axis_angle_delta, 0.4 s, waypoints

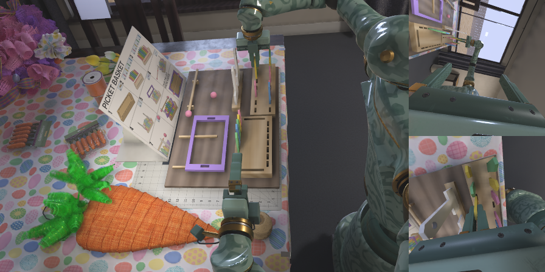R 482 -458 120, 0 0 -100, -100 1 0, 5. L 484 159 304, 0 -100 0, 1 0 100, 110. Base. Camera 390 654 1011, 20 -64 -74, -98 -11 -16

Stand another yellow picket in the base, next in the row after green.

right position: 0.1 2.2 7.9; rotation: -0.21 0.98 -0.05 0.1; gripper: 0.0
left position: 0.0 0.0 0.0
